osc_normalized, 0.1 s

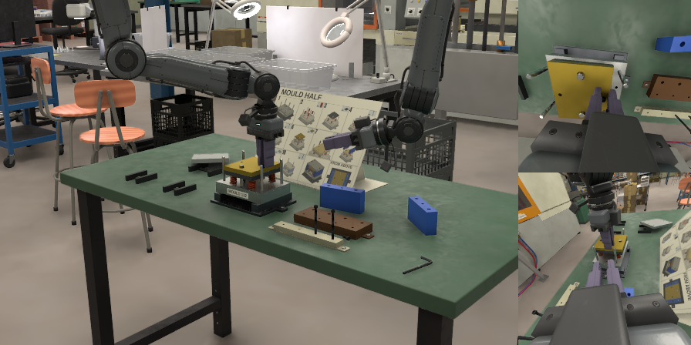R 65 -301 190, 31 91 -26, 95 -33 0, 13. L 137 -137 124, 0 0 -100, -74 -67 0, 14. Base. Camera -1625 -114 622, 96 0 -29, -1 -100 -2

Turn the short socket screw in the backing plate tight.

[0.000, 0.000, 0.000, 0.000, 0.000, 0.000, 0.72, -0.011, 0.017, 0.002, 0.000, 0.000, 0.000, 0.99, 0.000, 0.000, 0.000]
